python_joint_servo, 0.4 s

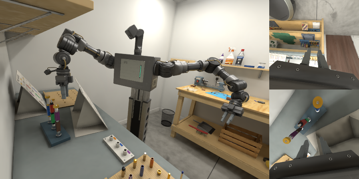R joints 117 20 -119 88 -66 26 28, 586 -183 1078, 3 8 -100, -76 -64 -7, 38. L joints 71 131 -109 88 -35 51 27, 94 701 975, 59 -32 -74, 54 84 7, 22. Torso joints 769. Base. Camera 1010 447 1341, -87 -40 -28, -44 89 9
right.servo_j([2.044, 0.355, -2.080, 1.541, -1.160, 0.453, 0.482])
right.gripper.move(0.038)
left.servo_j([1.245, 2.286, -1.909, 1.541, -0.605, 0.893, 0.476])
left.gripper.move(0.022)
torso.move(0.769)
base.move(0.000, 0.000, 0.000)

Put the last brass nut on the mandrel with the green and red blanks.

right.servo_j([2.060, 0.729, -2.130, 1.861, -1.018, 0.323, 0.217])
left.servo_j([1.245, 2.286, -1.907, 1.543, -0.605, 0.891, 0.477])
